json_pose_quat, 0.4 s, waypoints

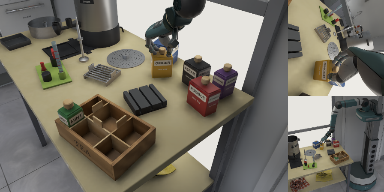R 624 -34 105, 17 -36 -92, 91 42 0, 35, tips 16 20 124, 25 69 125, 6 71 125. Camera 37 368 473, 68 -39 -62, -50 -87 -1
{"arm": {"position": [0.624, -0.034, 0.105], "rotation": [0.172, 0.525, 0.826, -0.108], "gripper": 0.035, "thumb": [0.016, 0.020, 0.124], "index": [0.025, 0.069, 0.125], "middle": [0.006, 0.071, 0.125]}}

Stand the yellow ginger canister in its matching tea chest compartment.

{"arm": {"position": [0.627, -0.035, 0.104], "rotation": [0.160, 0.537, 0.821, -0.105], "gripper": 0.039, "index": [0.024, 0.073, 0.125], "middle": [0.006, 0.073, 0.125]}}
